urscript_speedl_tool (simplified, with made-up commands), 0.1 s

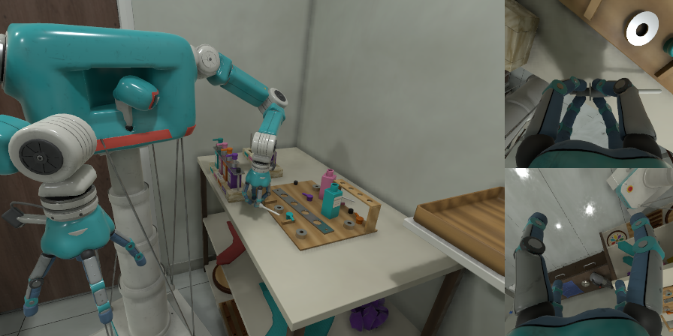R -228 328 308, 0 100 0, 75 0 66, 126, tips 0 -73 123, 72 0 123, 0 72 123, -72 0 123. L 29 480 823, -9 99 5, 98 8 20, 17, tips 0 15 123, 13 0 122, 0 -16 123, -18 0 123. Base. Camera 542, 2 40 92, 100 -4 0

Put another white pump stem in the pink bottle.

right: speedl(in_tool([0.000, 0.000, 0.000, 0.00, 0.00, 0.00]), a=5)
right: rq_move(0)
right: set_thumb([0.000, 0.000, 0.000])
right: set_index([0.000, 0.000, 0.000])
right: set_middle([0.000, 0.000, 0.000])
right: set_ring([0.000, 0.000, 0.000])
left: speedl(in_tool([-0.148, 0.115, -0.141, 0.23, -0.02, -1.23]), a=5)
left: rq_move(250)
left: set_thumb([0.000, 0.000, 0.000])
left: set_index([0.000, 0.000, 0.000])
left: set_middle([0.000, 0.000, 0.000])
left: set_ring([0.000, 0.000, 0.000])
set_base([0.000, 0.000, 0.00])
